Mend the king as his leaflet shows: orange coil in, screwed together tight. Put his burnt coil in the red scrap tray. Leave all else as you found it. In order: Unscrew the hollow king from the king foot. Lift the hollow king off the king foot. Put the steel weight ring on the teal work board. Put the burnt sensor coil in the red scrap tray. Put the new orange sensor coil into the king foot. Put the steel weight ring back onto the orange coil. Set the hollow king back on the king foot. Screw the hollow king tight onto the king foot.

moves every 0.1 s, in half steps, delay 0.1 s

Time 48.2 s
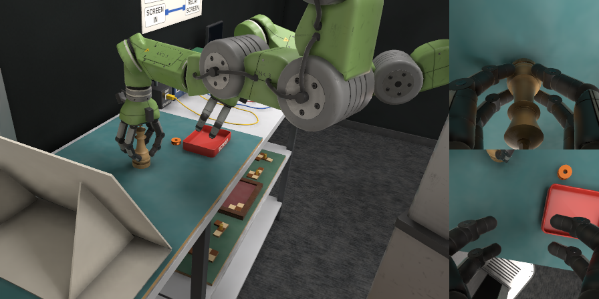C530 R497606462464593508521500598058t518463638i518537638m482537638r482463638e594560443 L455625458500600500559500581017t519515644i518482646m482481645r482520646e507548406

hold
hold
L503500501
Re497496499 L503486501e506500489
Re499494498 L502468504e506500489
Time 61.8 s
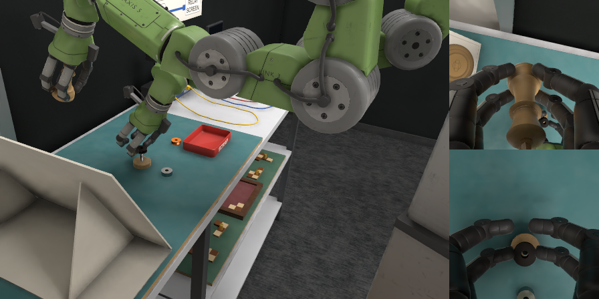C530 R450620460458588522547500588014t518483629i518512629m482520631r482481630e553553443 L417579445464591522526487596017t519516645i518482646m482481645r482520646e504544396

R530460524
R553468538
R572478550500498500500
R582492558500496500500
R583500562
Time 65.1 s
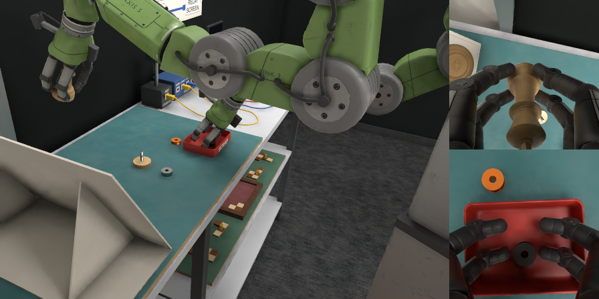C530 R494631490457588520542500591034t518475630i518524631m482525631r482475631e591569448 L417579445464591522526487596017t519516645i518482646m482481645r482520646e504544396

hold
R501498502
R501486502
R500472504
R500462504e501484497
R491458504e491482500 Le497504497
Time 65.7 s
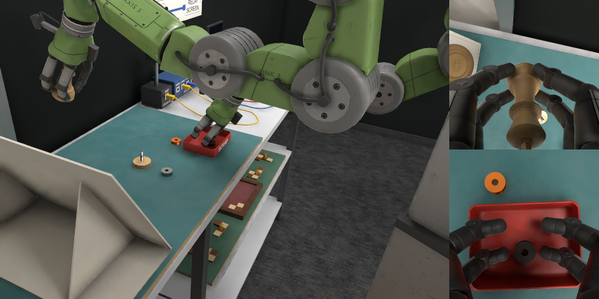C530 R494627491457588520542500591034t518475630i518525631m482525631r482475631e591568448 L417579445464591522526487596017t519516645i518482646m482481645r482520646e504544396

R475454502e476478504
R449462503499504498500
R420470506499506498500
R407490507498506496500
R409504507497506499500
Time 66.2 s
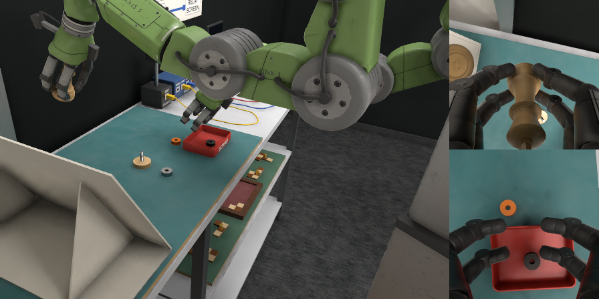C530 R482617491459589521544499590034t518475630i518525631m482525631r482475631e577562452 L417579445464591522526487596017t519516645i518482646m482481645r482520646e504544396

R430518504
R456526504500502500500
R479522502500502500500
R492514501
hold
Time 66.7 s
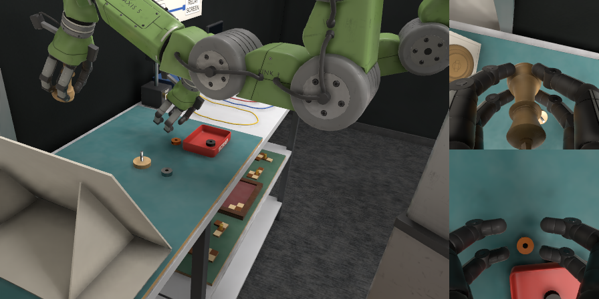C530 R469621491461589521547500588034t518475630i518525631m482525631r482475631e566558455 L417579445464591522526487596017t519516645i518482646m482481645r482520646e504544396

hold
hold
R502518506
R505532507
R504546505
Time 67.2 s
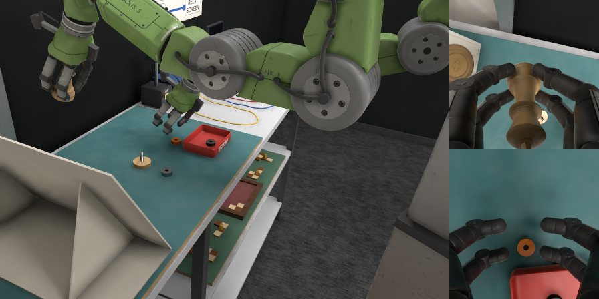C530 R469624492460589521547500588034t518475630i518525631m482525631r482475631e567559455 L417579445464591522526487596017t519516645i518482646m482481645r482520646e504544396

R500546504
R502544504
R502532504
R501520502
hold
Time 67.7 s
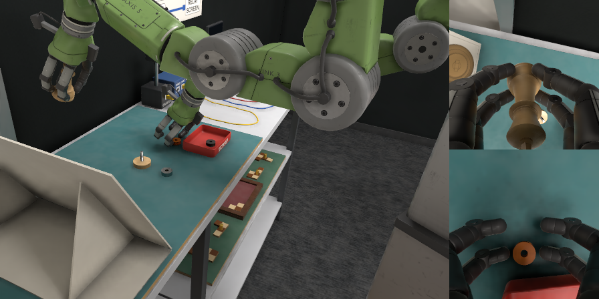C530 R469632492460589521547500588034t518475630i518525631m482525631r482475631e565561455 L417579445464591522526487596017t519516645i518482646m482481645r482520646e504544396

hold
hold
Rt500506500i500495500m500495500r500505500
hold
Ri500495500m500495500r500505500
Rt500502500i500495500m500495500r500505500
